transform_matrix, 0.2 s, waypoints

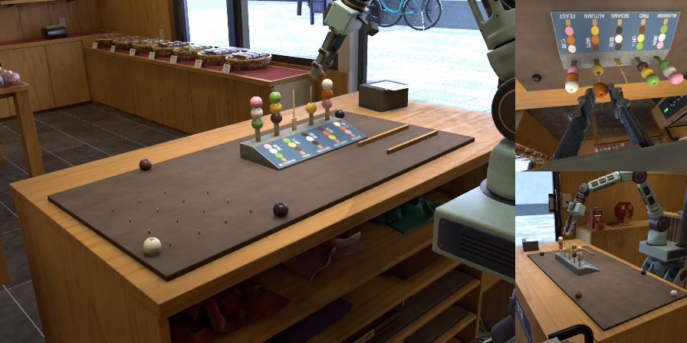R 654 -139 205, 47 15 -87, -29 96 0, 28. Base. Camera -357 881 468, 73 -58 -35, -63 -77 -5
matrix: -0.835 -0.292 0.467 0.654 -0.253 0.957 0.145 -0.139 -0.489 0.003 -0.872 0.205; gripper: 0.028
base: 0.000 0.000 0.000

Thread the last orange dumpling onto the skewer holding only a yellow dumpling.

matrix: -0.835 -0.297 0.462 0.655 -0.259 0.955 0.146 -0.140 -0.485 0.003 -0.875 0.206; gripper: 0.020
